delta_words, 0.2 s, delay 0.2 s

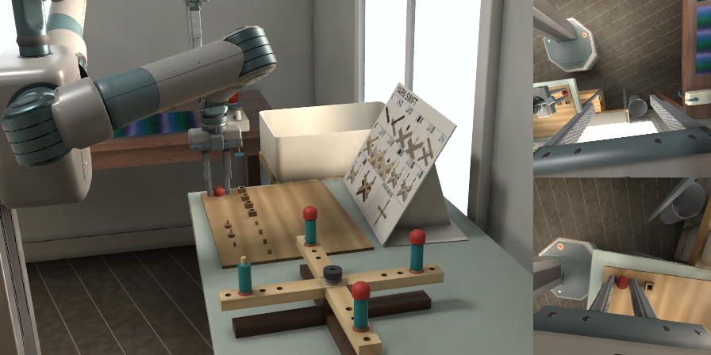R -152 651 1691, 0 100 0, 98 0 19, 36. L -220 328 2030, 0 100 0, -19 0 98, 128. Base. Camera 673, -1 34 94, 100 4 0

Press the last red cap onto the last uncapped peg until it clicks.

R up 11 close 20 L right 0 tipaway 0 B500500500
